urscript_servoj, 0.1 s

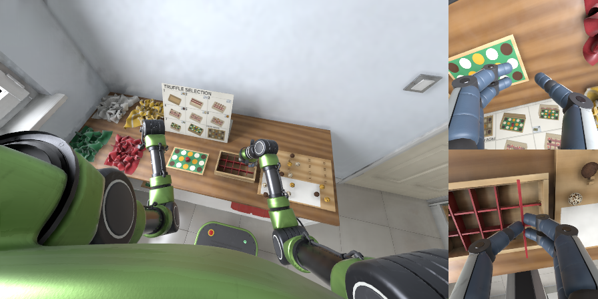R joints -21 5 96 29 -82 110, 495 -21 893, 12 -10 -99, -1 -99 10, 0, tips 0 -7 145, 12 8 146, -12 8 146. L joints 25 1 108 -26 -78 -140, 453 449 942, 0 0 -100, 39 92 0, 32, tips 0 25 145, 12 -24 146, -12 -24 147. Torso joints 720. Base. Camera 98 16 1709, 48 11 -87, 23 -97 0
servoj([-0.3752, 0.0893, 1.6751, 0.5115, -1.4383, 1.9179]) # right
rq_move(255) # right
set_thumb([0.000, -0.007, 0.145]) # right
set_index([0.012, 0.008, 0.146]) # right
set_middle([-0.012, 0.008, 0.146]) # right
servoj([0.4435, 0.0176, 1.8926, -0.4489, -1.3699, -2.4513]) # left
rq_move(191) # left
set_thumb([0.000, 0.025, 0.145]) # left
set_index([0.012, -0.024, 0.146]) # left
set_middle([-0.012, -0.024, 0.147]) # left
set_torso([0.720])
set_base([0.000, 0.000, 0.0000])

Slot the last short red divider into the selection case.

servoj([-0.3731, 0.0886, 1.6653, 0.5135, -1.4300, 1.9122]) # right
set_thumb([0.000, 0.002, 0.141]) # right
set_index([0.012, 0.000, 0.143]) # right
set_middle([-0.012, 0.000, 0.143]) # right
set_index([0.012, -0.023, 0.146]) # left
set_base([0.000, 0.000, 0.0002])
